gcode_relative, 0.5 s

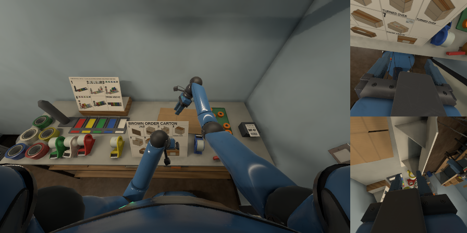R 627 -11 295, -28 51 -82, -96 -14 25, 40. L 385 35 245, 24 -14 -96, -2 -99 14, 94. Base. Head 0 52. Camera 105 0 904, 61 0 -79, 0 -100 0

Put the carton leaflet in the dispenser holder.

T1 G91 G1 X-44.8 Y89.3 Z-8.3 A-0.6 B14.8 C-7.5 S40.2
